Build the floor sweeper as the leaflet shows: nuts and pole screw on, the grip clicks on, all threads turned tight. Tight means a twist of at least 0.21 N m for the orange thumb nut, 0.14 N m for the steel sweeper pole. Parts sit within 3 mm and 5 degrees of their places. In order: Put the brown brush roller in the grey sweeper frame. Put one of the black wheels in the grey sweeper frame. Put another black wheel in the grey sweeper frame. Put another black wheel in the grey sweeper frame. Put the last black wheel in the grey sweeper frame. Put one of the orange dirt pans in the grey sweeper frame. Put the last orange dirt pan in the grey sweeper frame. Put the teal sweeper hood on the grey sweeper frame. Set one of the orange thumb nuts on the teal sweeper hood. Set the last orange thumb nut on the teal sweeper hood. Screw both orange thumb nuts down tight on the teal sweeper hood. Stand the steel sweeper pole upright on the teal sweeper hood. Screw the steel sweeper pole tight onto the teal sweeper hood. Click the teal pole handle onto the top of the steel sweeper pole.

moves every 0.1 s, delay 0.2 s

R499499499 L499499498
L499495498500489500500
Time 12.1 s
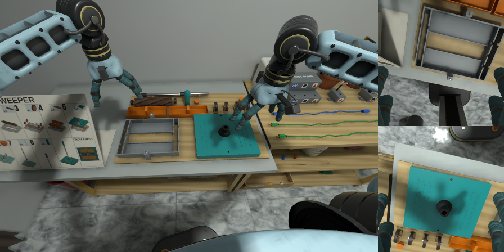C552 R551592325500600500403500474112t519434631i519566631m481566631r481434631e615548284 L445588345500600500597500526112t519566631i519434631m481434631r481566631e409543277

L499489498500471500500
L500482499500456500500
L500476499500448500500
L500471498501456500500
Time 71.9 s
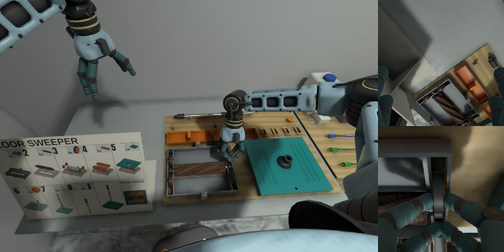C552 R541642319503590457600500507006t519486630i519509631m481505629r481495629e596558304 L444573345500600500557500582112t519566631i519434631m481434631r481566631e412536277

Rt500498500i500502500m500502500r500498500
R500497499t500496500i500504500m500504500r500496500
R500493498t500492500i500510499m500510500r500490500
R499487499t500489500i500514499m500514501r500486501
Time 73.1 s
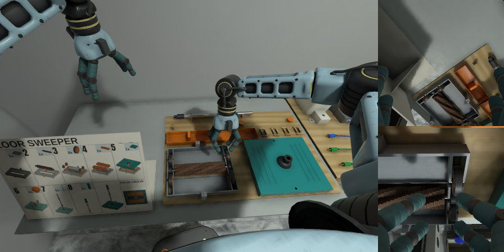C552 R533631324503591459600500507032t519476631i519524631m481523631r481477631e590553309 L444573345500600500557500582112t519566631i519434631m481434631r481566631e412536277

R449507530504500501500
R455509526504500501500
R465514521
R474517515503500501500
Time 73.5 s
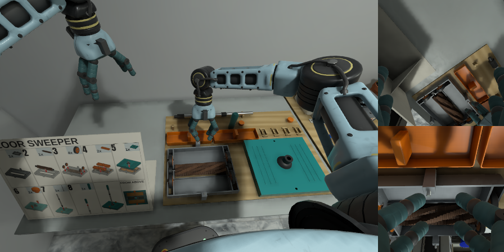C552 R515631336503592462600499506032t519476631i519524631m481523631r481477631e571556316 L444573345500600500557500582112t519566631i519434631m481434631r481566631e412536277

R485514508
hold
hold
hold
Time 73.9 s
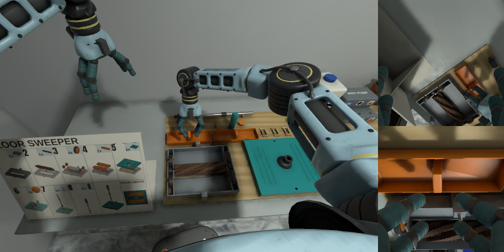C552 R502636344502593464600500506032t519476631i519524631m481523631r481477631e558560317 L445573345500600500557500582112t519566631i519434631m481434631r481566631e413536277

hold
hold
hold
hold
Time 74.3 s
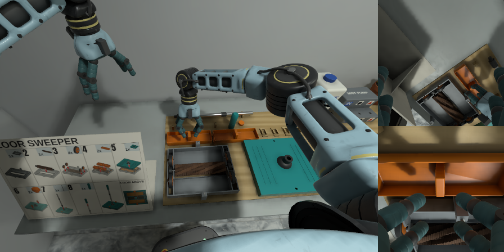C552 R502636344502594465600500506032t519476631i519524631m481523631r481477631e557560317 L444573345500600500557500582112t519566631i519434631m481434631r481566631e412536277

R501500500
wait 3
R501504499t500504500i500494499m500495500r500504500
R501509498i500494499
R501512498i500495500r500504500
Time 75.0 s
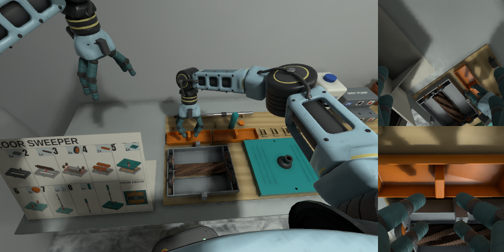C552 R502637344502594465600500507032t519476631i519524631m481523631r481477631e557560317 L444573345500600500557500582112t519566631i519434631m481434631r481566631e412536277

R500512499t500504500i500496500m500495500r500504500
R500511499i500496500m500496500r500504500
R500510499t500504500i500495500m500496500r500504500
R500508499t500504500m500496500r500504500
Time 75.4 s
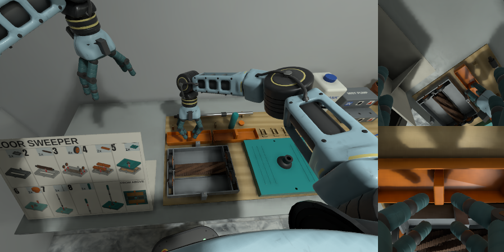C552 R502640344502594465600500507022t519480631i519518631m481518631r481481631e556562316 L444573345500600500557500582112t519566631i519434631m481434631r481566631e412536277

R500505498i500496500m500496500r500504500
R500503498t500504500i500496500m500496500r500504500
Rt500504500i500496500m500496500r500504500
Ri500496500m500496500r500504500
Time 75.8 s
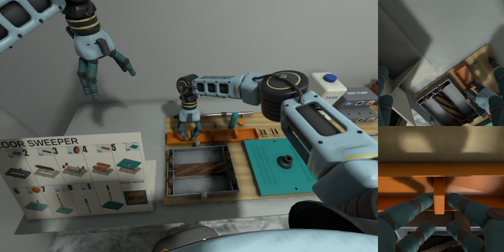C552 R502643344502594465600500507013t519485631i519514631m481513631r481486631e555564316 L444573345500600500557500582112t519566631i519434631m481434631r481566631e412536277

Rt500498500i500501500m500496500r500504500
Rt500498500m500496500r500499500
Rm500495500
Rt500503499i500495498m500497499r500503499
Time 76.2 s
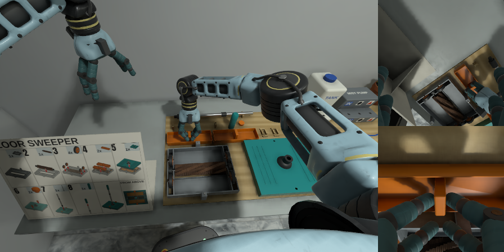C552 R502644344502594465600500507009t519486631i519512631m481509631r481490631e555564316 L444573345500600500557500582112t519566631i519434631m481434631r481566631e412536277

Rt500509497i500486495m500490495r500513495
Rt500504500i500496500m500498500r500504500
Rt500498501i500501501r500503501
R501496499r500503501
